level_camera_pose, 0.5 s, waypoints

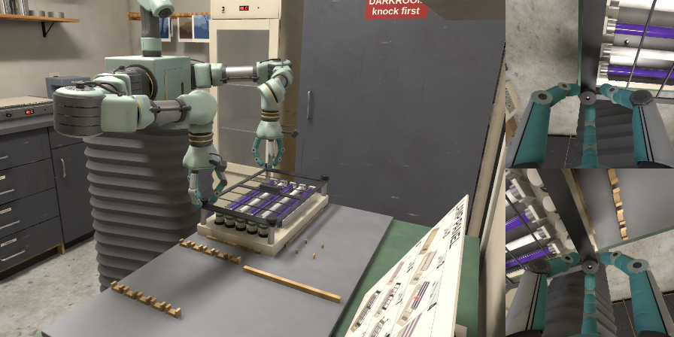R -122 392 962, 2 100 5, -99 2 -17, 36, tips 0 -26 147, 22 13 147, -22 13 146. L 62 391 1285, 0 100 0, 9 0 -100, 36, tips 0 26 147, 22 -13 147, -23 -13 147. Base. Camera 1359, 1 30 95, 100 -2 0
R469598491502600505401502483036t500500500i500500500m500500500 L516598571500600500509500400036t500500500i500500500m500500500 B500500500

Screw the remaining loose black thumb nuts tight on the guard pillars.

R469598491496600503482502402036t500499500 L516598571500600500596500472036
